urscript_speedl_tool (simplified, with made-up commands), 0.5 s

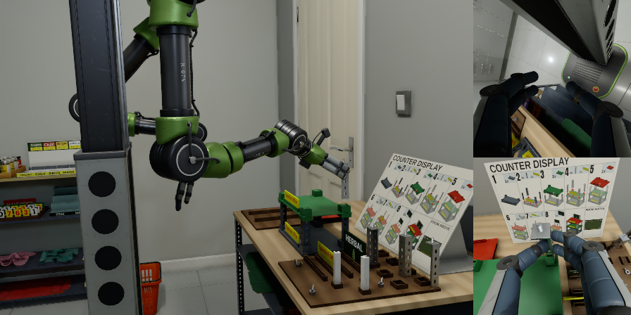R 309 226 1200, 82 55 15, 19 -1 -98, 0, tips 0 -9 144, 12 6 146, -12 6 146. L -185 310 1240, -9 74 -67, -38 59 71, 40, tips 0 29 146, 12 -28 146, -12 -28 147. Base. Camera 474, 0 14 99, 100 3 0

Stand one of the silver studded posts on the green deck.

right: speedl(in_tool([-0.003, 0.000, 0.002, 0.01, 0.00, -0.01]), a=5)
right: rq_move(255)
right: set_thumb([0.000, 0.000, 0.000])
right: set_index([0.000, 0.000, 0.000])
right: set_middle([0.000, 0.000, 0.000])
left: speedl(in_tool([0.000, 0.000, 0.000, 0.00, 0.00, 0.00]), a=5)
left: rq_move(173)
left: set_thumb([0.000, 0.000, 0.000])
left: set_index([0.000, 0.000, 0.000])
left: set_middle([0.000, 0.000, 0.000])
set_base([0.000, 0.000, 0.000])
